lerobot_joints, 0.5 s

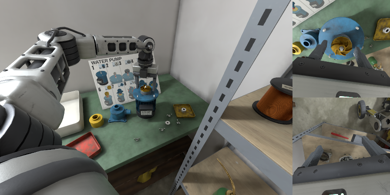R joints 46 135 -120 133 67 -25 3, 13 -457 46, 0 0 -100, 0 100 0, 110. L joints 102 58 -107 81 -83 84 47, 495 373 183, 0 0 -100, 41 -91 0, 76. Torso joints 435. Base. Head 39 39. Camera 107 54 519, 60 49 -63, 63 -78 0
{"right_j1.pos": 46.0, "right_j2.pos": 135.4, "right_j3.pos": -119.7, "right_j4.pos": 132.6, "right_j5.pos": 66.9, "right_j6.pos": -24.7, "right_j7.pos": 2.6, "right_grip.pos": 100, "left_j1.pos": 101.8, "left_j2.pos": 57.7, "left_j3.pos": -107.1, "left_j4.pos": 81.3, "left_j5.pos": -82.6, "left_j6.pos": 84.1, "left_j7.pos": 46.6, "left_grip.pos": 69, "t1.pos": 434.8, "forward.pos": 0.0, "left.pos": 0.0, "turn_left.pos": 0.0, "pan.pos": 39.0, "tilt.pos": 38.9}

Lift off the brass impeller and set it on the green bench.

{"right_j1.pos": 46.0, "right_j2.pos": 135.4, "right_j3.pos": -119.7, "right_j4.pos": 132.6, "right_j5.pos": 66.9, "right_j6.pos": -24.7, "right_j7.pos": 2.6, "right_grip.pos": 100, "left_j1.pos": 101.8, "left_j2.pos": 57.7, "left_j3.pos": -107.0, "left_j4.pos": 81.3, "left_j5.pos": -82.7, "left_j6.pos": 84.0, "left_j7.pos": 46.6, "left_grip.pos": 40, "t1.pos": 434.8, "forward.pos": -0.2, "left.pos": 0.0, "turn_left.pos": 0.0, "pan.pos": 39.0, "tilt.pos": 38.9}
